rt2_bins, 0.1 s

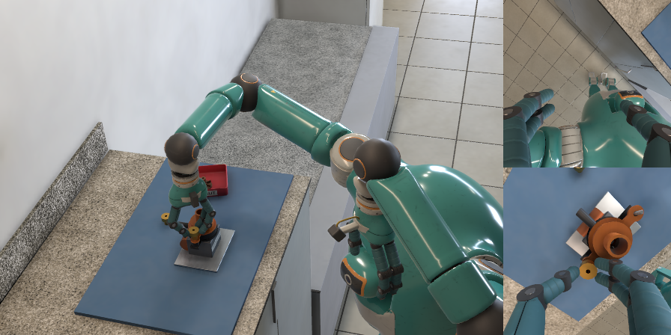R 420 -329 1049, 1 0 -100, -100 -8 -1, 20, tips 0 -19 145, 12 18 146, -12 18 146. L 248 177 1300, 1 0 -100, 0 -100 0, 92, tips 0 55 145, 12 -54 147, -12 -54 147. Base. Camera 763 991 2288, -28 -73 -62, -91 40 -6

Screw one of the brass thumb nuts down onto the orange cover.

0 128 128 128 128 128 94 220 128 125 128 128 131 128 128 128 128 128 128 128 128 128 128 68 128 128 128 128 128 128 128 128 128 128 128 128
